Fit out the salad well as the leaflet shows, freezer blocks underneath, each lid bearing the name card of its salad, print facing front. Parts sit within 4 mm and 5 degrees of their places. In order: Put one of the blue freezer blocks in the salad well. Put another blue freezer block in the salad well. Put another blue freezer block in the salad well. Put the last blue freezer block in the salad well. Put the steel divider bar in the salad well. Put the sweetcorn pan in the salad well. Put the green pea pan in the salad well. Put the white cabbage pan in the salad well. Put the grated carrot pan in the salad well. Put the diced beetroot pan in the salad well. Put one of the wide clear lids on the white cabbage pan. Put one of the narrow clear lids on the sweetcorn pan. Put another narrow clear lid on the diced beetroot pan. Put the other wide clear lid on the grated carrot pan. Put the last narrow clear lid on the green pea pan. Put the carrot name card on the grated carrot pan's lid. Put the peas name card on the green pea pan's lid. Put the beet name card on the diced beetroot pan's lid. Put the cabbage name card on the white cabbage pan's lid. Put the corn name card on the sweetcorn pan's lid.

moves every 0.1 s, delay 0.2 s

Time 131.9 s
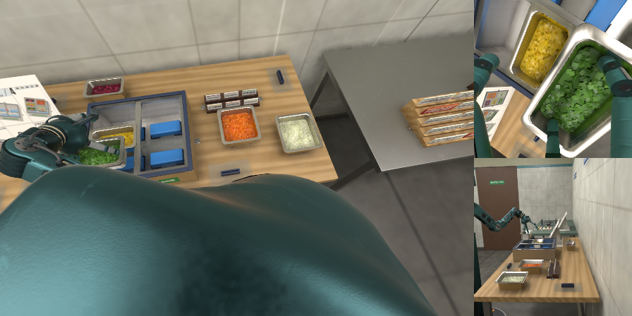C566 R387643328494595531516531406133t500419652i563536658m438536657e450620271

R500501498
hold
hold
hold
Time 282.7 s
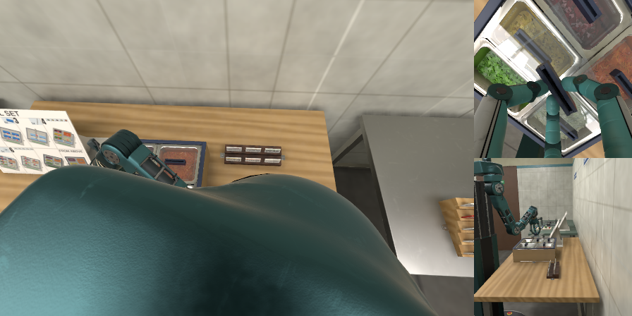C566 R409660304489599509596508526016t500486650i518510652m488507649e478638269

R477513459500490500500
R484521467500492500500
R491523480500495501500
R496519491
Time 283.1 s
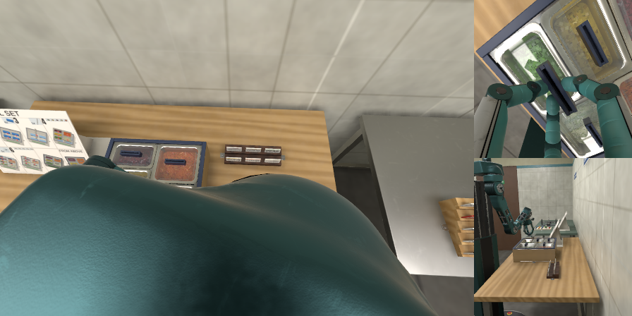C566 R397664286487599508590508542016t500486650i518510652m488507649e474638263

R500511498
hold
hold
hold
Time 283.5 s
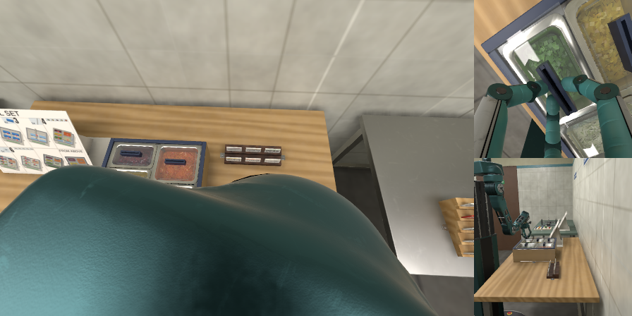C566 R395671280486599507588509546016t500486650i518510652m488507649e475639261

R499502500498500500500
R499504500496500501500
R499505500495501502500
R500506500496501501500
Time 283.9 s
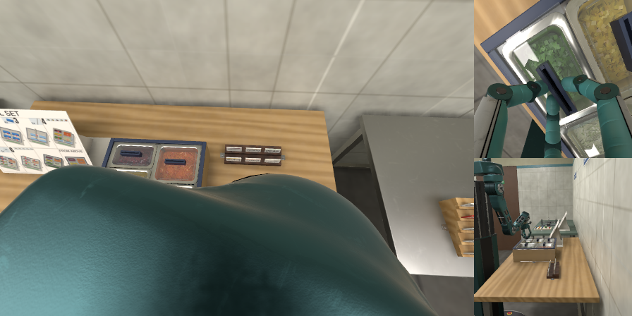C566 R394672280486599505588510546016t500486650i518510652m488507649e476639261

R501507500
R500507500
R500506499
R500505499
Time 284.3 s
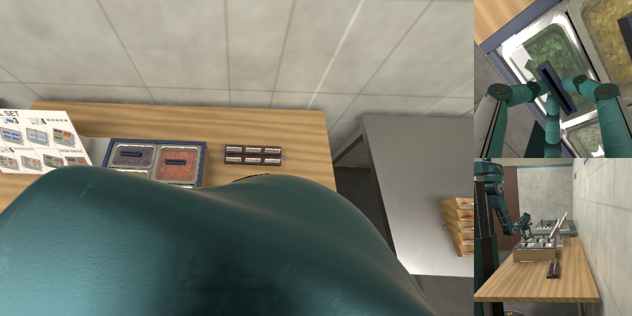C566 R394675280485599501589513544016t500486650i518510652m488507649e476639261

R501503500
R501503501501500500500
R502503502502500499500
R503502502503500498500
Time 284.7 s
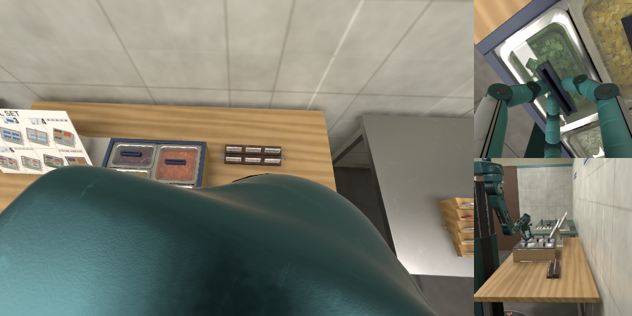C566 R394676280485599502589513544015t500486650i518510652m489507649e477639261

R502502501503500497500
R500501500504500498500
R498500499503500498500
R498501499
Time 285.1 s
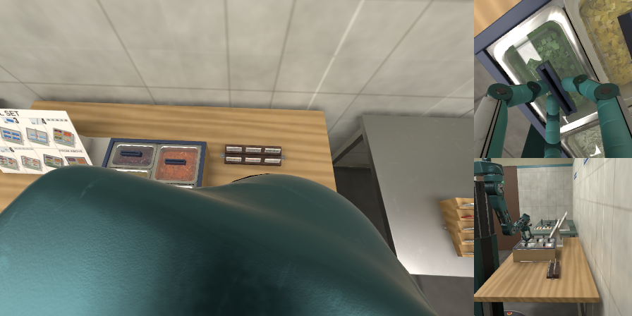C566 R395677281487599506589509545015t500486649i518510652m489507649e477639261

hold
hold
R500494500
R500488500
R500486500
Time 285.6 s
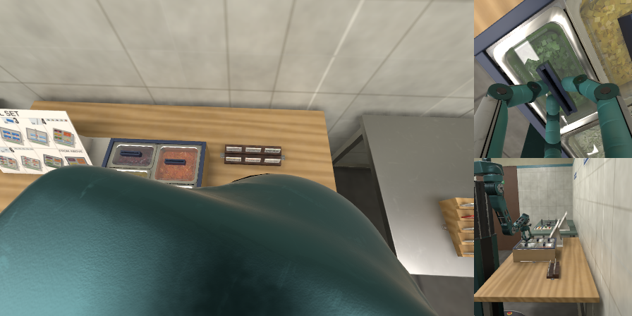C566 R394677280489599508589507545015t500486649i518510652m489507649e476639260

R500489500
R500493500
hold
hold
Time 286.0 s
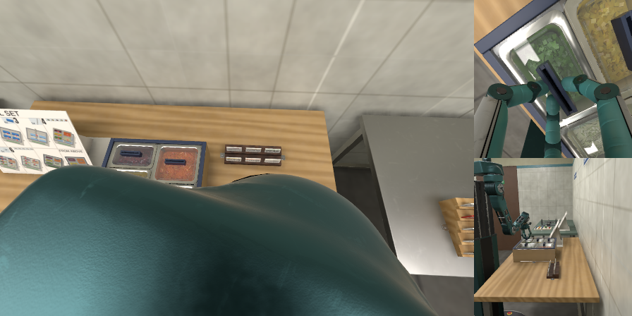C566 R395673280489599508589507545015t500486649i518510652m489507649e475639261

hold
R500502499498500501500
R499503499497500502500
R499504499496500503500
R498504499496500503500
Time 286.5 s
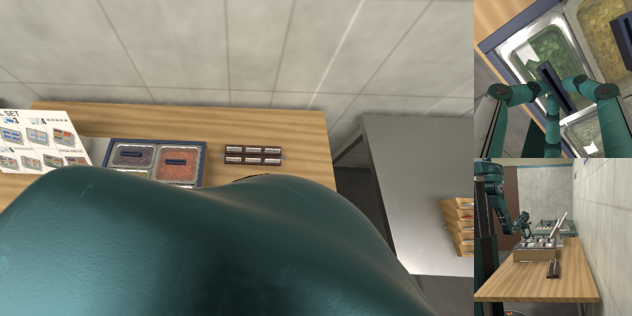C566 R394672280488599507589507545015t500486649i518510652m489507649e475638261

R499506500497500502500
R500507500
R500507500
R500506499
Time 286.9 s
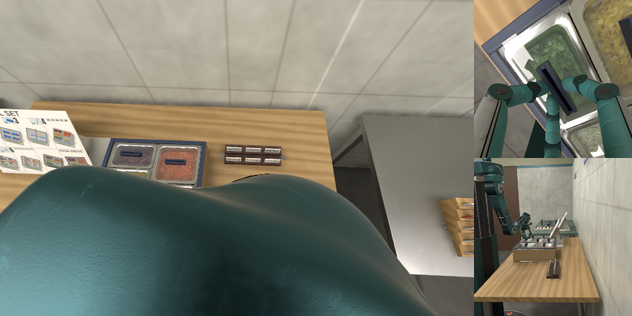C566 R394674280485599502589513544015t500486649i518510652m489507649e476639261

R501504500501500500500
R502504501501500499500
R503505502502500498500
R505505503503500498500
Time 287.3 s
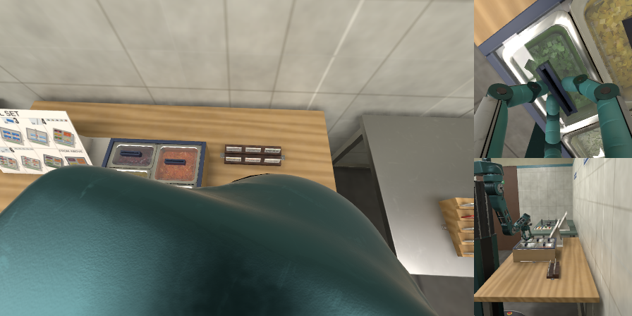C566 R393676280484599502589513544015t500486649i518511652m489506649e476639261

R504505502503500497500
R502503501504500497500
R500504499
R500504499502500498500
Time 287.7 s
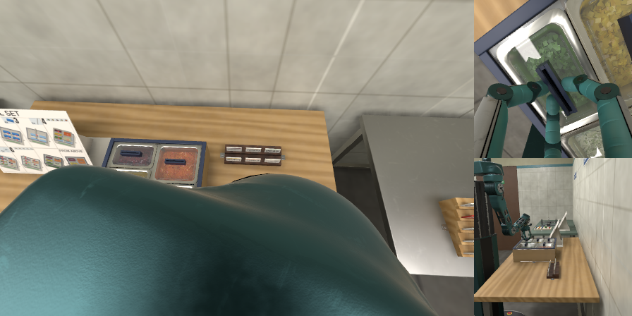C566 R394677281486599506589510545015t500487649i518511652m489506649e477639261

hold
hold
R500498500
R500492500
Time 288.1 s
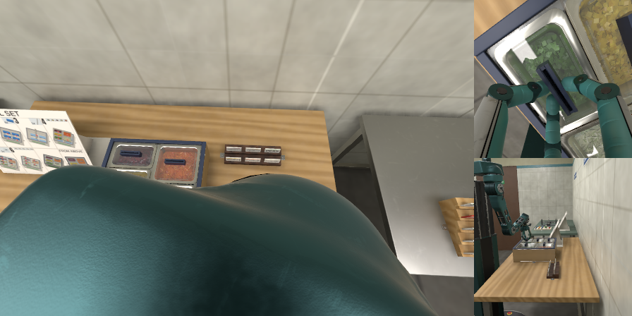C566 R394677280488599509589507545014t500487649i518511652m489506649e475639260

R500488500
R500488500
R501492500
hold
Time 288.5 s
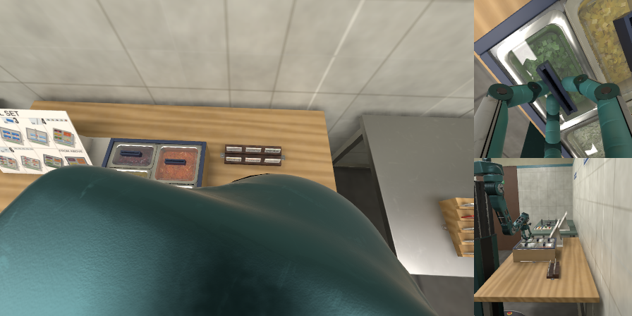C566 R395674280489599509589506545015t500487649i518511652m489506649e475639260

hold
hold
R498502499498500500500
R497504498496500501500
